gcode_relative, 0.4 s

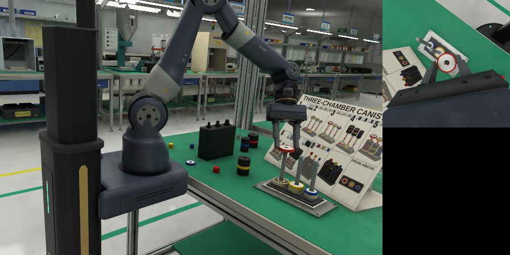R 373 -283 152, -27 -34 -90, -79 61 0, 48. Base. Camera -428 -757 413, 64 73 -25, 76 -64 7

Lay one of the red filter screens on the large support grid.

G91 G1 X-0.1 Y-0.2 Z-35.8 A0.0 B0.0 C0.0 S42.8
